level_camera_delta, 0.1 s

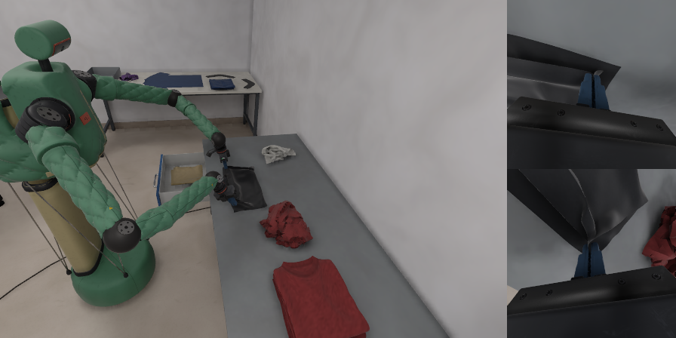R -52 976 1028, 51 85 12, 85 -48 -21, 2. L -128 972 1366, 20 98 4, -22 0 98, 2. Base. Camera 1814, 3 58 81, 100 -5 0

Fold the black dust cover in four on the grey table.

R496508495500500500498 L494509500500500502501 B500500500
